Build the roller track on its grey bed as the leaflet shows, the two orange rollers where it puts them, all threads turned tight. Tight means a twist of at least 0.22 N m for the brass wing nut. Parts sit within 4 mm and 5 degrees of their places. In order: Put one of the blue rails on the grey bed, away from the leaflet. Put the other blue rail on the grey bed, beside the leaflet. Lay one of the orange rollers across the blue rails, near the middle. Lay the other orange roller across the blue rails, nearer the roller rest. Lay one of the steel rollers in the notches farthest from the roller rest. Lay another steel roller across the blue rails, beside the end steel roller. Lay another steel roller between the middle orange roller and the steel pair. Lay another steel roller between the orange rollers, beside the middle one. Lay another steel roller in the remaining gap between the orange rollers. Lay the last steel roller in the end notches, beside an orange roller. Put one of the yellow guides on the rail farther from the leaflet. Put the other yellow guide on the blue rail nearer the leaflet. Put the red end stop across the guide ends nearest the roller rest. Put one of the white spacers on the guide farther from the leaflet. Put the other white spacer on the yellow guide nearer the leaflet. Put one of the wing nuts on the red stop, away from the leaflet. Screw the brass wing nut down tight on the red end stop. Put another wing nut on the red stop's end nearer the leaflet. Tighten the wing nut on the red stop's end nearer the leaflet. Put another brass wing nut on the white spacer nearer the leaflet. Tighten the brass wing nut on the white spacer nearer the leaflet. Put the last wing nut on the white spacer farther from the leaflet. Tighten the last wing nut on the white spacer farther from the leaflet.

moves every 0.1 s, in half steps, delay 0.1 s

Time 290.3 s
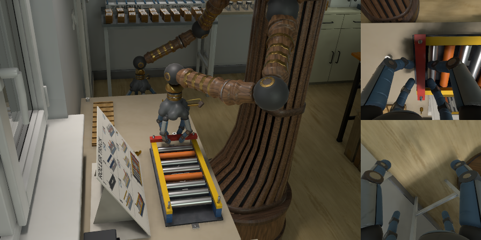C531 R447803795500600500535500406195t500390679i609500679m500609679r391500679e537683811 L500727589501600500582499442056t500538678i538500679m500462679r462500679e575640520

L503492500e493490498
L502478506
L502462516
L504460545
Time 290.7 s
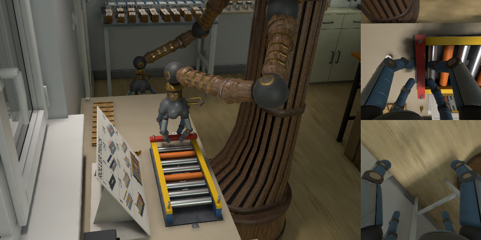C531 R447803795500600500535500406195t500390679i609500679m500609679r391500679e537683811 L500725589501600500582499443056t500538678i538500679m500462679r462500679e574638519

L506468574
L503494589
L503520589
L504536578501500502500e448538537
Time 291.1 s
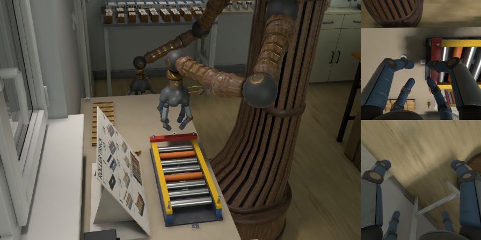C531 R447803795500600500535500406195t500390679i609500679m500609679r391500679e537683811 L500719603501600500582499442056t500538678i538500679m500462679r462500679e565640523

L506540561
L506536538
L506528521
L502516509
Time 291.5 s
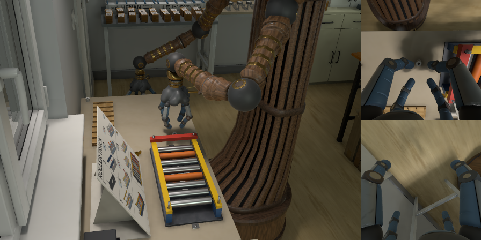C531 R447803795500600500535500406195t500390679i609500679m500609679r391500679e537683811 L500728617500600500582500443056t500538678i538500679m500462679r463500679e556647530

L501508502
hold
hold
hold
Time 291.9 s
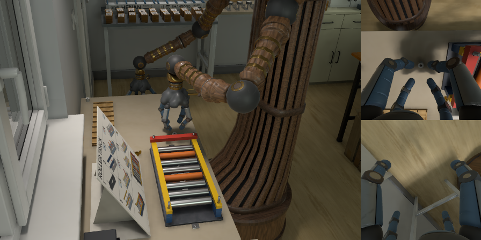C531 R447803795500600500535500406195t500390679i609500679m500609679r391500679e537683811 L500730618500600500582500443056t500538678i538500679m500462679r463500679e556649531

L503512498t500495500i495500500m500506500r506500500
L503524498500498500500t500490500i489500500m500511500r511500500
L502528499t500489500i489500500m500511500r511500500
L502528499t500498499i495500498m500505498r505500498
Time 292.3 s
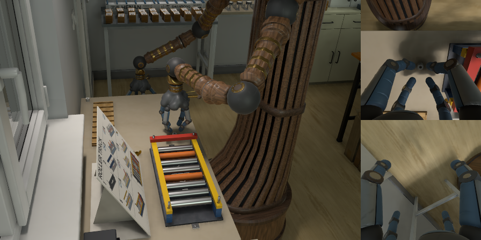C531 R447803795500600500535500406195t500390679i609500679m500609679r391500679e537683811 L500733618500600500582500443042t500531679i531500679m500469679r469500679e556650531

L503528500t500500501i499500500m500502500r502500500
L503524500t500499500i498500499m500502499r502500499
L502520499t500494498i493500497m500508497r508500497
L502516499t500498500i499500501m500501500r501500500
